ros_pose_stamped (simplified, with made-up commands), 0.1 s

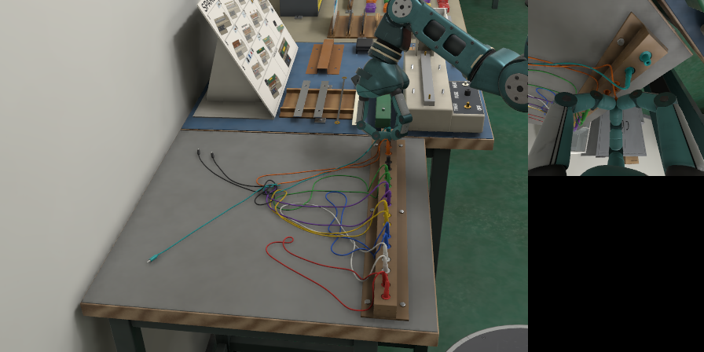R 370 -124 51, -23 34 -91, -97 -12 20, 3, tips 0 -10 136, 9 5 137, -8 4 136. Base. Camera 411 978 677, 16 -83 -54, -99 -16 -6
pose: {position: {x: 0.3697, y: -0.1243, z: 0.0508}, orientation: {x: -0.720, y: 0.662, z: 0.204, w: 0.046}}
gripper: {position: 0.0026}
thumb: {thumb_x: 0.0000, thumb_y: -0.0097, thumb_z: 0.1363}
index: {index_x: 0.0089, index_y: 0.0051, index_z: 0.1367}
middle: {middle_x: -0.0077, middle_y: 0.0044, middle_z: 0.1359}
base: {forward: 0.0000, left: 0.0000, turn_left: 0.000}

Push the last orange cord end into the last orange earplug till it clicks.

pose: {position: {x: 0.3687, y: -0.1244, z: 0.0387}, orientation: {x: -0.720, y: 0.662, z: 0.203, w: 0.046}}
gripper: {position: 0.0000}
thumb: {thumb_x: 0.0000, thumb_y: -0.0048, thumb_z: 0.1332}
index: {index_x: 0.0017, index_y: 0.0016, index_z: 0.1316}
middle: {middle_x: -0.0018, middle_y: 0.0015, middle_z: 0.1314}
base: {forward: -0.0001, left: 0.0000, turn_left: 0.000}
